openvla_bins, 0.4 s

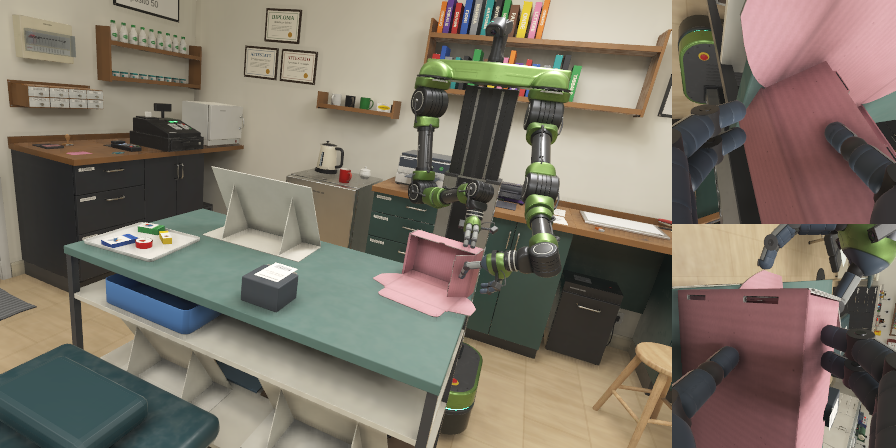R 441 91 1410, -33 71 -62, -7 -68 -73, 63, tips 0 -44 145, 12 35 146, -12 36 147. L 433 181 1319, -35 53 77, -87 -49 -5, 61, tips 0 41 146, 12 -37 146, -12 -37 147. Base. Camera 1439, 12 -95 -29

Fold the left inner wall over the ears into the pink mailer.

128 128 128 128 128 128 124 128 128 128 128 133 129 128 133 128 128 128 128 128 128 128 120 128 127 128 128 128 128 128 128 128 128 128 128
